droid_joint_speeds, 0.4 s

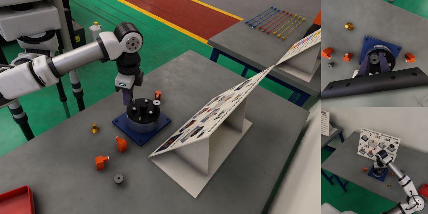R joints 43 108 -66 106 -66 106 -144, 654 103 964, 1 0 -100, -56 83 0, 26. Torso joints 466. Base. Camera 1065 -232 1467, -44 55 -71, 70 70 12

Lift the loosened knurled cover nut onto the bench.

[0.36, 0.08, -0.18, 0.09, 0.02, -0.22, 1.11, 0.87, 0.000, 0.000, 0.000, 0.000]
